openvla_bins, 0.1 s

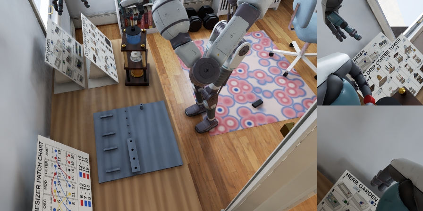R -437 -501 1250, 0 60 80, -91 33 -24, 119, tips 21 -14 152, 30 130 154, 6 130 155. L -141 -439 1257, -6 59 81, 98 17 -4, 3, tips 26 -41 132, 28 -72 135, 9 -56 78. Base. Camera 1162, -1 -60 -80

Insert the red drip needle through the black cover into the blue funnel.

128 128 128 128 128 128 255 128 128 128 128 128 128 128 128 128 128 133 134 128 128 128 0 128 128 128 128 128 128 128 128 128 128 128 128
